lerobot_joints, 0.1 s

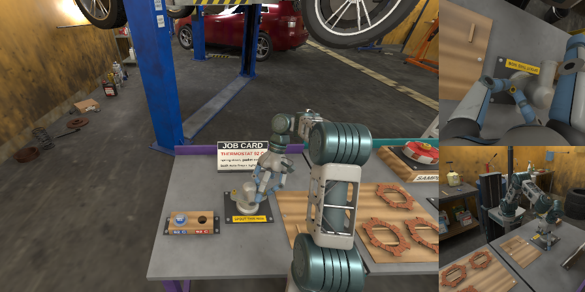R joints 30 -21 27 93 -49 78 -22, 510 -37 964, -35 21 -91, 51 86 0, 12, tips 0 -15 157, 124 0 138, 0 16 157, -124 0 138. Torso joints 572. Base. Camera 26 159 1558, 79 -3 -61, -4 -100 0
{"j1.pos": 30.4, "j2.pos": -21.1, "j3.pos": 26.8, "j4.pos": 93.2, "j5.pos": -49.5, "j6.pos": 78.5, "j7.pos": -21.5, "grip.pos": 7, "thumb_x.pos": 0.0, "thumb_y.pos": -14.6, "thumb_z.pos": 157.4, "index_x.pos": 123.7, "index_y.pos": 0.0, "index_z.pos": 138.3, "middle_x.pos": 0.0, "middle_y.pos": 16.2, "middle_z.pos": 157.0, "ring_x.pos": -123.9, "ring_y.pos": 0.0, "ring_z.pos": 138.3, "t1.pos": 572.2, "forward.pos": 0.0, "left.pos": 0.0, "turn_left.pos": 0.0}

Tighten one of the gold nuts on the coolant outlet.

{"j1.pos": 30.5, "j2.pos": -16.6, "j3.pos": 21.8, "j4.pos": 100.9, "j5.pos": -48.1, "j6.pos": 71.0, "j7.pos": -10.1, "grip.pos": 0, "thumb_x.pos": 0.0, "thumb_y.pos": -3.6, "thumb_z.pos": 150.4, "index_x.pos": 116.7, "index_y.pos": 0.0, "index_z.pos": 144.3, "middle_x.pos": 0.0, "middle_y.pos": -5.8, "middle_z.pos": 145.0, "ring_x.pos": -117.9, "ring_y.pos": 0.0, "ring_z.pos": 144.3, "t1.pos": 572.1, "forward.pos": 0.0, "left.pos": 0.0, "turn_left.pos": 0.0}
